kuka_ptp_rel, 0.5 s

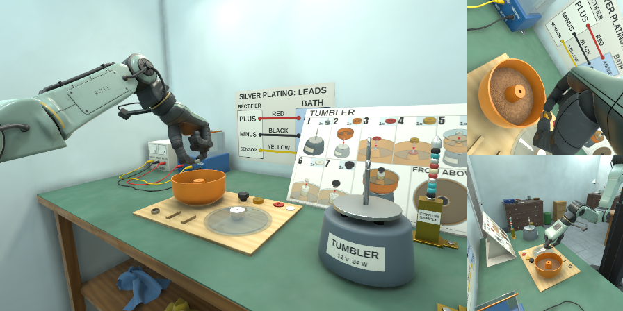R joints -30 20 94 -21 -79 0, 651 246 135, 12 -30 -95, 93 37 0, 6, tips 23 38 129, 24 72 131, 8 54 76, -13 51 67. Torso joints 756. Camera 334 -336 272, 59 79 -18, 79 -61 -4

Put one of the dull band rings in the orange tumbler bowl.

PTP_REL {A1 0.32, A2 1.49, A3 -6.54, A4 2.99, A5 16.59, A6 -28.48}
GRIP(0.0)
